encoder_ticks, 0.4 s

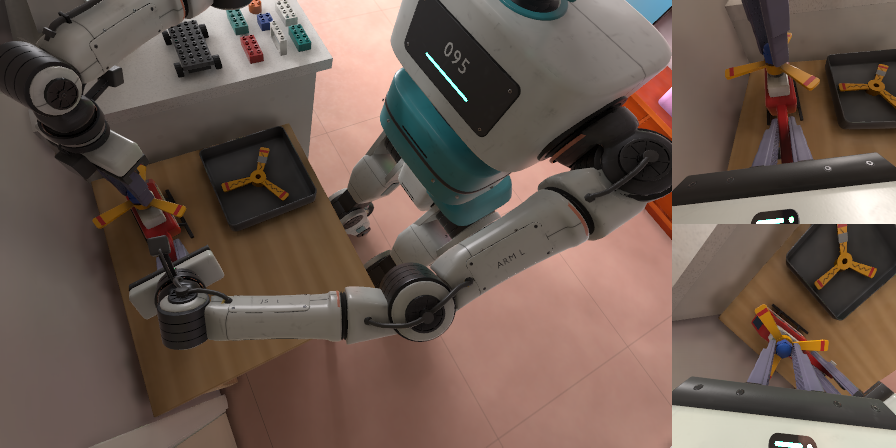R joints 89 14 -85 45 86 -93 -3, 623 -164 149, 0 0 -100, -55 84 0, 31. L joints 67 3 -63 37 -82 65 -69, 618 -70 68, 4 -70 -71, -100 -5 0, 18. Torso joints 334. Base. Camera 523 232 721, -30 -28 -91, -85 50 13
3063,2210,1076,2559,3029,993,2017,31,2811,2086,1332,2465,1110,2785,1263,18,334,0,0,2048

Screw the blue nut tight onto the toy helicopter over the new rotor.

3054,2212,1094,2567,3009,989,2567,0,2809,2086,1333,2464,1112,2782,1260,0,335,0,0,2048
